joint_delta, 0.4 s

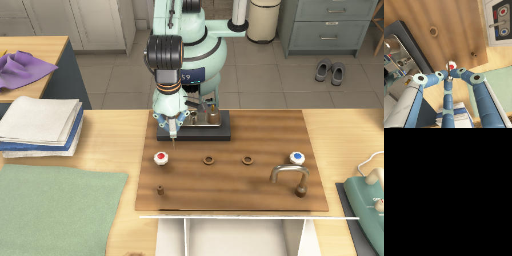R joints 2 30 76 0 66 51, 564 -18 1034, -1 0 -100, 60 -80 0, 7, tips 0 -9 146, 12 7 146, -11 6 146. Torso joints 276. Base. Camera 1221 68 1738, -68 -3 -73, -2 100 -3

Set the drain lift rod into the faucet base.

R459366724496415543503t500518488i476486483m524486482
